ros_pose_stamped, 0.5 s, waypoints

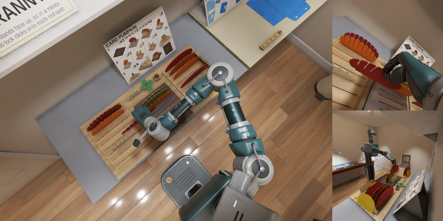R 520 1 197, 21 3 -98, 98 1 21, 0, tips 15 40 124, 24 52 125, 7 52 125, -10 43 56, -22 42 51. Base. Camera 271 44 1082, 20 -19 -96, -65 -76 1
pose: {position: {x: 0.5201, y: 0.0010, z: 0.1971}, orientation: {x: 0.699, y: 0.707, z: 0.082, w: 0.065}}
gripper: {position: 0.0000}
thumb: {thumb_x: 0.0150, thumb_y: 0.0395, thumb_z: 0.1238}
index: {index_x: 0.0237, index_y: 0.0520, index_z: 0.1254}
middle: {middle_x: 0.0071, middle_y: 0.0518, middle_z: 0.1251}
ring: {ring_x: -0.0098, ring_y: 0.0433, ring_z: 0.0555}
little: {little_x: -0.0221, little_y: 0.0416, little_z: 0.0510}
base: {forward: 0.0000, left: 0.0000, turn_left: 0.000}

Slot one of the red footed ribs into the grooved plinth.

pose: {position: {x: 0.4500, y: -0.1656, z: 0.1417}, orientation: {x: 0.645, y: 0.675, z: 0.279, w: 0.225}}
thumb: {thumb_x: 0.0160, thumb_y: 0.0519, thumb_z: 0.1195}
index: {index_x: 0.0222, index_y: 0.0463, index_z: 0.1233}
middle: {middle_x: 0.0061, middle_y: 0.0452, middle_z: 0.1219}
ring: {ring_x: -0.0099, ring_y: 0.0435, ring_z: 0.0554}
little: {little_x: -0.0217, little_y: 0.0416, little_z: 0.0510}
